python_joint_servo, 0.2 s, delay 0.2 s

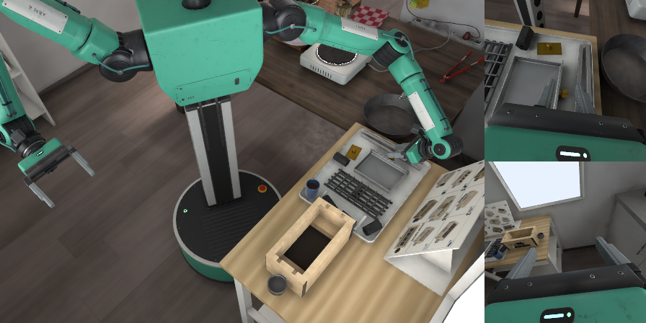R joints -1 143 -57 136 74 51 -162, 392 -435 428, 78 49 -40, 53 -85 -1, 110. L joints 13 66 -34 70 90 -108 21, 323 592 70, -64 -35 -69, -47 88 -1, 38. Torso joints 803. Base. Camera 1096 -146 1242, -61 13 -78, 29 95 -6
right.servo_j([-0.023, 2.498, -0.999, 2.366, 1.295, 0.892, -2.833])
right.gripper.move(0.110)
left.servo_j([0.228, 1.148, -0.591, 1.225, 1.564, -1.891, 0.360])
left.gripper.move(0.038)
torso.move(0.803)
base.move(0.000, 0.000, 0.000)

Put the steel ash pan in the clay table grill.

left.servo_j([0.229, 1.130, -0.596, 1.204, 1.552, -1.880, 0.358])
